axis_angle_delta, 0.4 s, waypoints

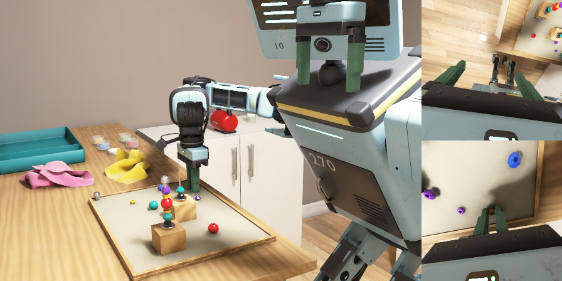R 405 -251 23, 0 0 -100, 1 -100 0, 15. L 362 237 362, 0 0 -100, 0 -100 0, 110. Base. Camera 835 784 445, -41 -88 -25, -90 43 -3

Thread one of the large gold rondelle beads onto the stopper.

right position: 0.2 0.3 2.2; gripper: 0.8
base: 0.0 0.0 0.0
